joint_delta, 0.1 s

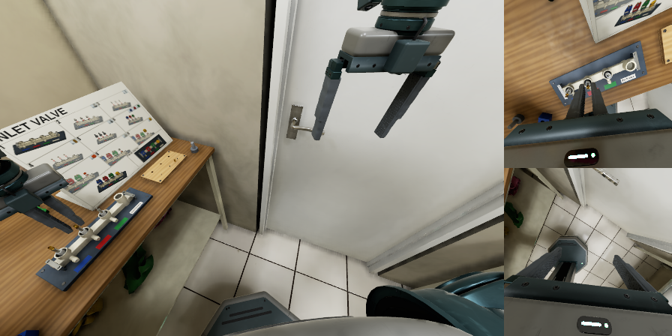R joints -13 137 40 125 -42 79 -121, 391 -267 315, 0 0 -100, -12 -99 0, 128. L joints 115 79 -108 130 -83 92 -85, 416 419 91, 0 0 -100, 71 -71 0, 15. Torso joints 637. Base. Camera 133 -13 513, 69 -12 -72, -18 -98 0

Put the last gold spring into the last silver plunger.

L514481517486526517506500 B500500500
